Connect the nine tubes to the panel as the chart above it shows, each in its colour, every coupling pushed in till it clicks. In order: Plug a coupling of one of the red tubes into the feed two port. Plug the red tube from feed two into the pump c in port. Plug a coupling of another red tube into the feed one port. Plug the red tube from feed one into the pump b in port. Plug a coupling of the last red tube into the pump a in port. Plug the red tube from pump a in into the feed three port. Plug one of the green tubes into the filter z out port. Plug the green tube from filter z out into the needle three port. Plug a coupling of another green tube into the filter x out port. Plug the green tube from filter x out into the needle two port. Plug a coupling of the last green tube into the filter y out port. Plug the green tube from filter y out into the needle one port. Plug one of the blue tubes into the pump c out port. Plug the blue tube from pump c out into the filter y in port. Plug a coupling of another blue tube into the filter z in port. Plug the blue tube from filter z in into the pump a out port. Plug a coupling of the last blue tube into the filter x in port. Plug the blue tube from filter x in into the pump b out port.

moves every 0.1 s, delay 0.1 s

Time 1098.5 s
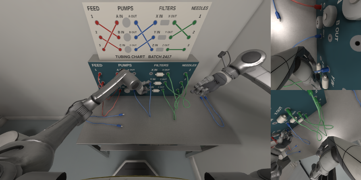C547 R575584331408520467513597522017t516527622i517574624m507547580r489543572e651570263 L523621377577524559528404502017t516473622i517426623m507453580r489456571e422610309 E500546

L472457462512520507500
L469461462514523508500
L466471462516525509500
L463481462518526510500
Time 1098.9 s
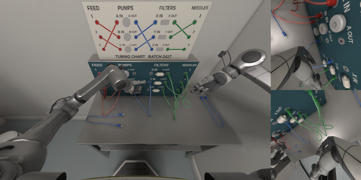C547 R575584331408520467513597522017t516527622i517574624m507547580r489543572e651570263 L512604360588524540535409478017t516473622i517426623m507453580r489456571e404602308 E500546

L462490462519526511500
L462497463520527511500
L462505465521526512500
L462511467522525512500
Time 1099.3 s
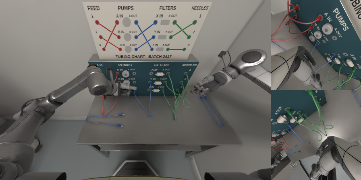C547 R575583331408520467513597522017t516527622i517574624m507547580r489543572e651570263 L498600343594532514534426442017t516473622i517426623m507453580r489456571e382593299 E500546

L462518468522525512500
L463525469521525513500
L464532472521523513500
L465539475521522512500
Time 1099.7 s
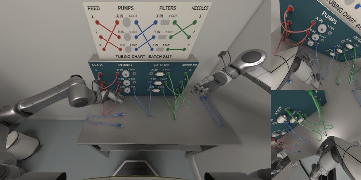C547 R575583331408520467513597522017t516527622i517574624m507547580r489543572e651570263 L482608329587548494519454413017t516473622i517426623m507453580r489456571e363584280 E500546

L468546479520519512500
L472552484518517511500
L475558489516515510500
L478560492514512509500
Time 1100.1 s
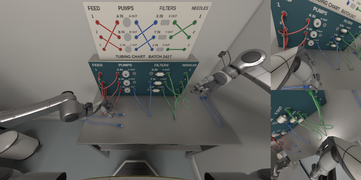C546 R575583331408520467513597522017t516527622i517574624m507547580r489543572e651570264 L469627321574566487498483401017t516473622i517426623m507453580r489456571e354578264 E500546

L482558493511510508500
L487552495508507506500
L492540497505504503500
L497526498
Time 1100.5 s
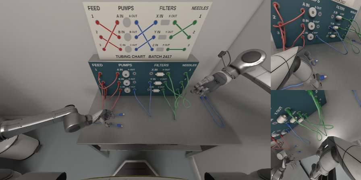C547 R575584331408520467514597522017t516527622i517574624m507547580r489543572e651570264 L461652318565575488484499401017t516473622i517426623m507453580r489456571e354582260 E500546

L500513499
L500505499
hold
hold
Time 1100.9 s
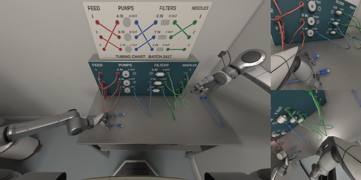C547 R575584331408520467514597522017t516527622i517574624m507547580r489543572e651570263 L460660318564576489482500402017t516473622i517426623m507453580r489456571e355585260 E500546

hold
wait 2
L500499500
hold
hold
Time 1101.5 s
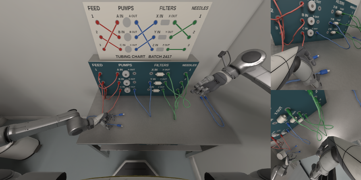C547 R575584331408520467514597522017t516527622i517574624m507547580r489543572e651570264 L460660318564576489483500402017t516473622i517426623m507453580r489456571e355585260 E500546

L501499499
L507501499
L514505499
L521509499500499501500
L523513498
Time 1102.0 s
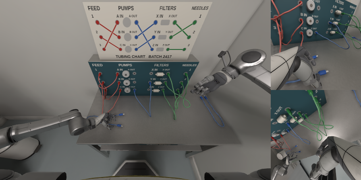C546 R575584331408520467514597522017t516527622i517574624m507547580r489543572e651570264 L463661318564576489483500402017t516473622i517426623m507453580r489456571e357589260 E500546

L517517498
L508519499
L503516499
L500510499
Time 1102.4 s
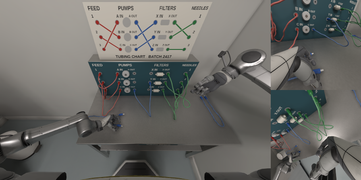C547 R575584331408520467514597522017t516527622i517574624m507547580r489543572e651570264 L470668318563577489483500401017t516473622i517426623m507453580r489456571e362600259 E500546

L499505499
hold
Lt500500501
Li500500501
